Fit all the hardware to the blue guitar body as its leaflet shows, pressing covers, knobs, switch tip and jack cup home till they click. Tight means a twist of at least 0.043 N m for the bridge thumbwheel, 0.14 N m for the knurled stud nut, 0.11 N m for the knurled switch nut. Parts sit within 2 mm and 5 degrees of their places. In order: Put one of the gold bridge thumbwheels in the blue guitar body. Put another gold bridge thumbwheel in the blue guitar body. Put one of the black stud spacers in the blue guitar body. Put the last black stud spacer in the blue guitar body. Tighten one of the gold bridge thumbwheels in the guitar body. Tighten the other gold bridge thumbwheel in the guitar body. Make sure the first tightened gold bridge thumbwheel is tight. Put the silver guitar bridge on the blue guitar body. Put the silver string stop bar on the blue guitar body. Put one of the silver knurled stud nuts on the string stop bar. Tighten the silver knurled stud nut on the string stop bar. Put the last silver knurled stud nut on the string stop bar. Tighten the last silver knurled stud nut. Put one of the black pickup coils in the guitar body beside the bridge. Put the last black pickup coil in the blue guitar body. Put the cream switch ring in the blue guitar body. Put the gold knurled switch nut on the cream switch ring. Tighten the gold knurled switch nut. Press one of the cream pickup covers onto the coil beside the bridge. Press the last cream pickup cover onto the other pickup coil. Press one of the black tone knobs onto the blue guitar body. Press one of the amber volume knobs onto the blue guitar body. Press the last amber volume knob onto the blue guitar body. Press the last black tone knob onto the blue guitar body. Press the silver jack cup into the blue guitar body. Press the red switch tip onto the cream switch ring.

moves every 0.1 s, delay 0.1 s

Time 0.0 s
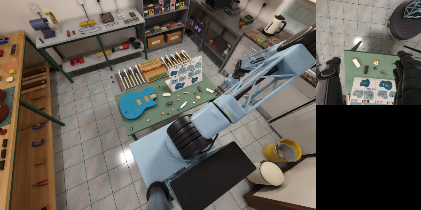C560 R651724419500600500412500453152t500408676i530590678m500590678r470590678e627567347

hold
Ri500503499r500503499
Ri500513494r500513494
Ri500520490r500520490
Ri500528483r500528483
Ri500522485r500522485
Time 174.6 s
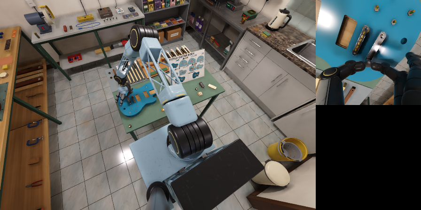C560 R424758424497600497424496435012t500481658i530608669m500516660r470608669e481590397

R500501500500555499500
R500501500500557499500
R500501501501558500500
R500501501501560500500
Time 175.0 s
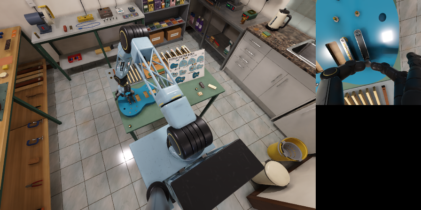C560 R424758425497600499401497510012t500480658i530610668m500516660r470610668e469587390

R500500501501561500500
R500500501500561499500
R501501501500561499500
R501501501500561500500
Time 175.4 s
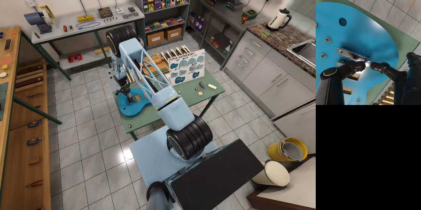C560 R425758425498600502443498582012t500480658i530610668m500516660r470610668e458586382

R501501501501561500500
R501501500501560499500
R501501500500559499500
R501501500500557499500
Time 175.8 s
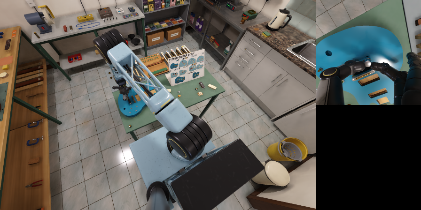C560 R425758425501600503526497596012t500480658i530610668m500516660r470610668e447587373

R501501500501556499500
R501501500501555499500i500501500m500498499
R500501500501554500500
R501501500500553500500
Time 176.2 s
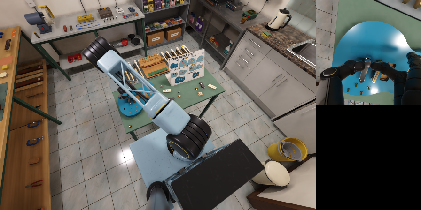C560 R425758425503600501588497548012t500480658i530611668m500515660r470610668e438591364

R501501500500552499500
R501501499500551499500
R500501499500551499500
R501501499500551500500
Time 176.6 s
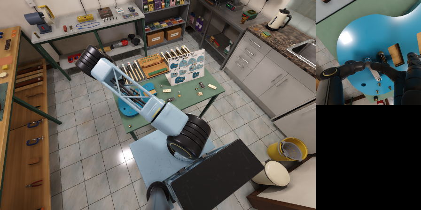C560 R425758425503600499597496476012t500480658i530611668m500516660r470610668e431596357

R500501499500541500500t500501500m500499500
R501501499500524499500t500499500m500499500
R501501500500499499500m500501500
R501501500500473500500
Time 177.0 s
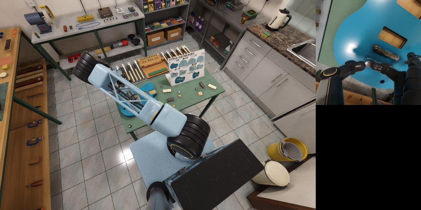C560 R425758425503600497574496433012t500480658i530611668m500516660r470610668e429599355

R501500500500456500500t500498500m500502500
R501500501500449500500t500498500m500502500
R500500500500448500500t500497500m500502500
R500500500500448500500
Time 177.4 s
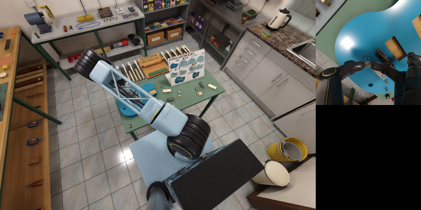C560 R425758425504600499599496488016t500478658i530611668m500518660r470610668e434594360

R500499500499448500500t500499500i500503498m500502500r500503498
R500499500499447500500t500501500i500508494r500509494
R500499501499445501500i500510492r500511492
R500500501500444501500i500510492r500509492
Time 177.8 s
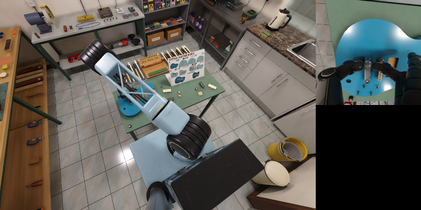C560 R425758425504600502580496559019t500477658i530615665m500519660r470616664e441590367

R500500501500443501500r500505495
R499500500500442500500i500504496r500505496
R500500500499441500500r500503497
R500500500499440500500
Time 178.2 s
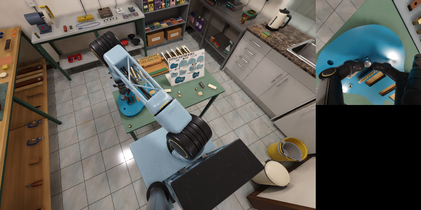C560 R425758425501600504511496599018t500478658i530623658m500520660r470620661e451587376

R500499500499439500500r500505496
R499499500499439501500r500503497
R500500500499439501500i500501500
R501500500499439500500r500505496
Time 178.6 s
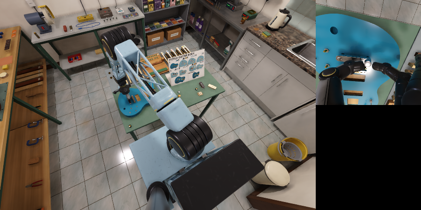C560 R424758425498600502430497572018t500478658i530624657m500520660r470619662e463586385

R500500500500440500500r500503497
R500500499500442501500
R501500499499443501500r500505496
R501500500499444500500r500503497
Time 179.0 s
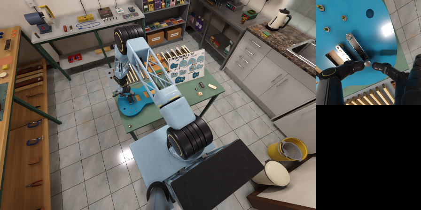C560 R425758425497600500400497495018t500478658i530625657m500520660r470617663e474588393

R500500500499445500500
R500500499500446500500r500505496
R501500499500447500500r500507494
R501500499499448500500r500508493
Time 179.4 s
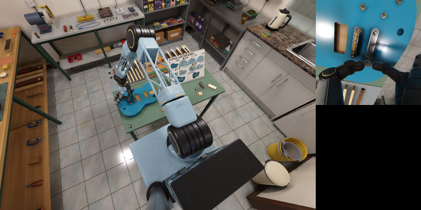C560 R425758424498600497434497425018t500478658i530625657m500520660r470618663e484593399

R500500500499450501500
R500500500500451501500
R501500500500451500500
R500500500500451500500r500503497
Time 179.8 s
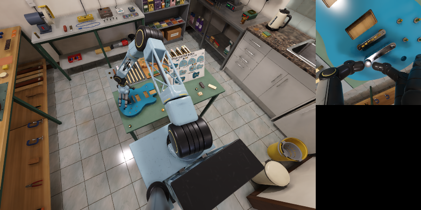C560 R425758424500600496500496400018t500478658i530625657m500520660r470622659e492598403

R501501500499451500500e527521512
R501501500500454500500t500502500m500498500r500502498e539532516
R502500501500468500500t500505500m500495500
R500500500500485501500m500495500e515512505
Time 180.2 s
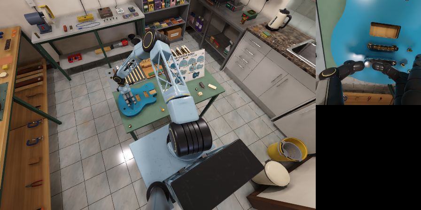C560 R425758424503600497562496422017t500478658i530625657m500519660r470622660e503607408

R498500499500496500500t500499500m500495500r500503497
Rt500500499m500499499
Rt500501499i500498502m500496498r500501499
Ri500495504m500497498r500499501
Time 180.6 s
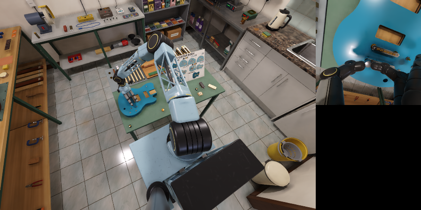C560 R425758424503600497568495427013t500480658i530625657m500516660r470621660e504608409

R500500499500503500500i500494505r500498502
R500501499500519500500i500495504r500498502e479481492
R500501499500538500500i500494505e459467484
R499500500500548500500i500494505r500498501e458467482
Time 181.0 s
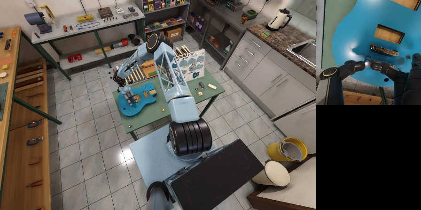C560 R424758424502600496554496416013t500479658i530619662m500516660r470618663e496602405

R499500500500551500500
R500500500500552500500i500499501
R500500500500552499500i500502499r500503498
R500500501500551499500
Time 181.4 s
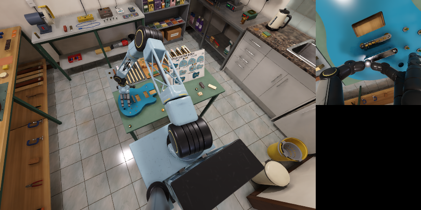C560 R424758424499600496484496401013t500479658i530615666m500516660r470612667e486594400

R500500501500551499500
R500500501500552500500
R500500501501554500500
R500500501501555499500t500502499
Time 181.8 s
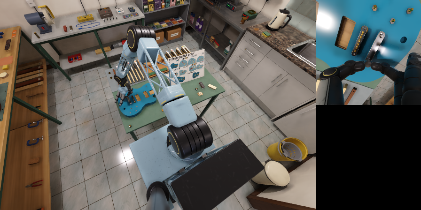C560 R424758424497600497422496438013t500480658i530614666m500516660r470616664e477590395

R500500501500556499500
R500500501500557500500
R500500501500558500500
R500500501500559499500
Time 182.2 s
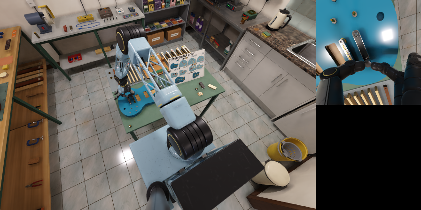C560 R424759425496600500401496514013t500480658i530614666m500516660r470616664e467587388

R500500501500560499500
R501500501501561499500
R501500501501561500500
R501500500501561500500
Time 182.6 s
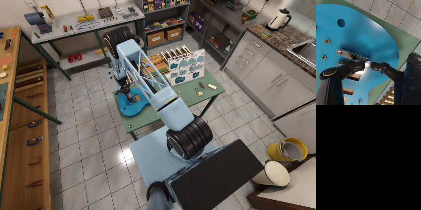C560 R425759425499600502447497585013t500479658i530614666m500516660r470616664e455586380

R501500500500561500500
R500500500500560499500
R500500500500559499500
R499501500501557499500
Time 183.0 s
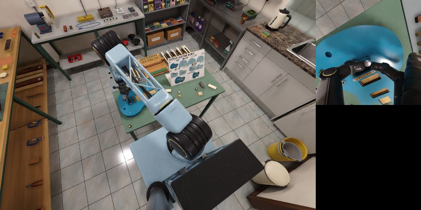C560 R425759425501600502530498595013t500479658i530614666m500515660r470616664e444588371

R500501500501556499500m500498499
R500500500501555499500
R501500499500554500500t500503499
R501500499500552500500
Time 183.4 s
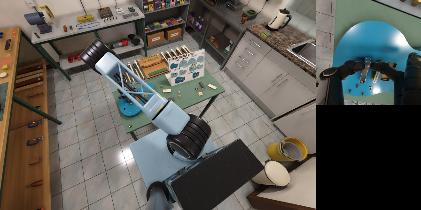C560 R425759425504600501590496544012t500479658i530614666m500515660r470616664e435593362

R501500500500551500500m500498500
R500501500501551499500
R500501500501551499500
R500500499500549499500
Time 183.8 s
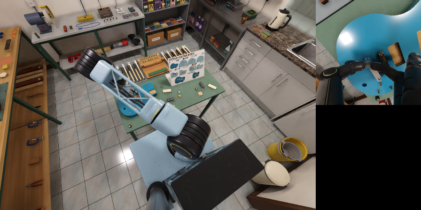C560 R425759425504600499596496472012t500480658i530614666m500515660r470616664e429598355

R500501499500538500500t500501499i500501499m500499499
R500501500500521500500t500499500i500501500m500499500
R500500500500496500500m500501500
R501500500500471500500t500498500i500501499
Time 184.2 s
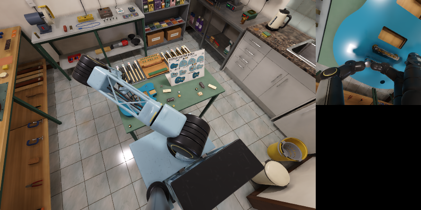C560 R425759425503600497574496433012t500480658i530613667m500516660r470616664e427600353

R501500500500455500500t500498500i500501500m500502500
R501500500500449500500t500497500m500502500
R500500500500448500500m500502500
R500500501500449500500t500499500i500502499m500503500r500502498e513489514
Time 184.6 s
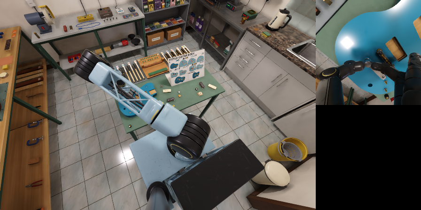C560 R425759425504600499599496490016t500478658i530614666m500517660r470616664e432595358

R500499501499449500500t500501500i500507495m500502500r500505496
R500500501499449500500r500506495
R500500501499448501500i500508493r500505496
R500499500500447501500r500505495
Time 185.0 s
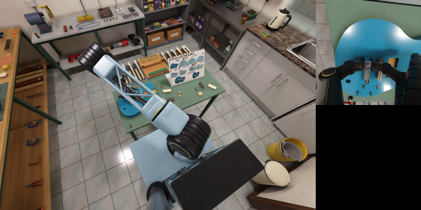C560 R425759425504600502581496559018t500478658i530619662m500520660r470620661e439591365

R500499500500445500500
R500500500499443500500i500505496r500504497
R500500500499441500500
R500500500499439501500
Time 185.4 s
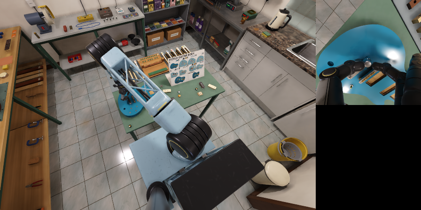C560 R425759425501600503513497599018t500478658i530622659m500520660r470622660e449587374

R500499500499439501500
R500499500499439501500
R500500500500439500500
R500500500500439500500
